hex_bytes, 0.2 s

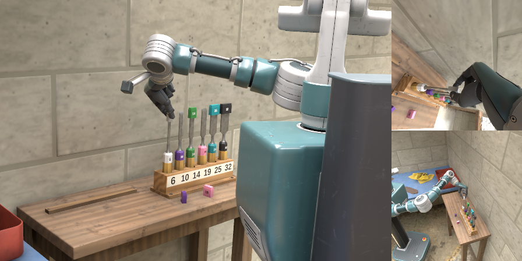R -58 277 1323, 45 83 33, -54 -4 84, 1, tips 15 35 124, 16 58 125, 6 45 64, -10 42 58, -22 41 52. Base. Camera 502, 1 24 97, 100 -5 0

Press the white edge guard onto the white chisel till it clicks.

7D180C7B37A9805781FFF800800800800800800800800800800800800800800800800800800
